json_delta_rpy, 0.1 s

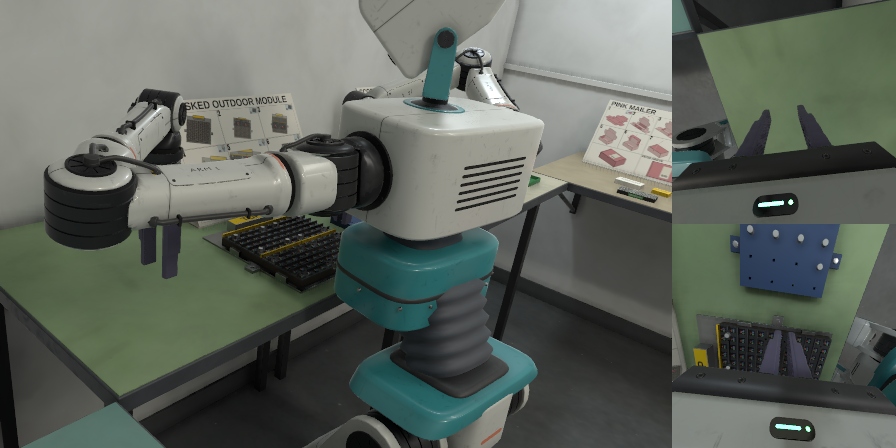R 364 -127 67, 1 1 -100, -99 -14 -1, 12. L 300 360 90, 0 0 -100, 99 14 0, 50. Base. Camera -501 755 551, 66 -65 -38, -66 -74 13

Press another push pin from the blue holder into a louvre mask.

{"right": {"position": {"x": -4.3, "y": -22.5, "z": 0.0}, "grip": 0.14}}
